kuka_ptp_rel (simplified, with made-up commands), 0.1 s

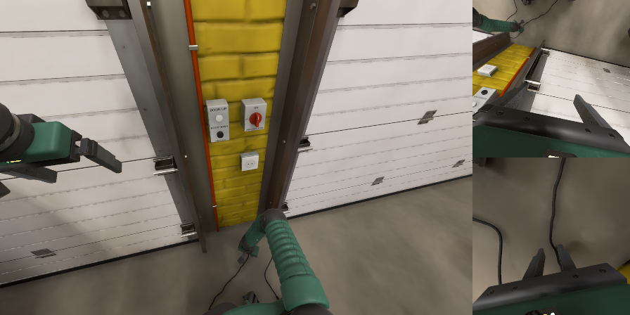R joints 26 100 15 75 74 -19 -56, 454 -319 55, 11 -14 -98, 76 65 0, 32. L joints 2 -1 13 66 3 85 -4, 479 109 942, 48 -13 -87, 26 97 0, 110. Torso joints 197. Base. Head -29 40. Camera 107 -42 1194, 67 -37 -65, -48 -88 0

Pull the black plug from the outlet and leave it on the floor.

R: PTP_REL {A1 0.10, A2 1.76, A3 0.13, A4 -2.90, A5 5.74, A6 0.74, A7 -5.82}
R: GRIP(23.8)
